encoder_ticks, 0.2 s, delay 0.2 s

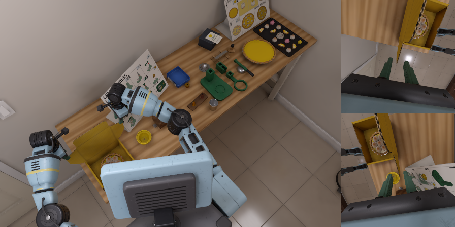R joints 110 19 -79 51 94 -98 -54, 621 -159 267, 0 17 -98, 100 -3 -1, 30. L joints 113 11 -87 40 -83 98 -62, 633 145 266, -2 -10 -99, -100 3 1, 30. Torso joints 488. Base. Camera -34 40 1451, 37 -31 -87, -65 -76 -1
3295,2260,1154,2628,3117,936,1430,30,3335,2177,1062,2506,1106,3158,1347,30,488,0,0,2048

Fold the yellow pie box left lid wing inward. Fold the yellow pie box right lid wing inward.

3291,2261,1154,2633,3115,940,1433,30,3332,2179,1061,2511,1104,3154,1350,30,488,0,0,2048
